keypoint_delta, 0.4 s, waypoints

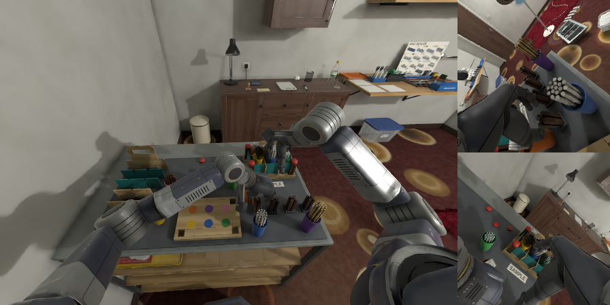R 161 393 408, 0 100 0, -16 0 99, 96, tips 15 -12 123, 24 105 124, 6 106 125, -10 40 66, -21 39 60. L 113 538 341, -1 98 20, -100 0 -4, 40, tips 15 -19 125, 24 -74 126, 6 -74 125, -10 -40 66, -21 -39 60. Base. Camera 647, 0 67 74, 100 0 0

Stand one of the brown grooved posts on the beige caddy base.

R500500500499500500499500500t500500500i499500500m500500500r500500500l500500500 L499527500496500501505500501t500500500i500500500m500500500r500500500l500500500
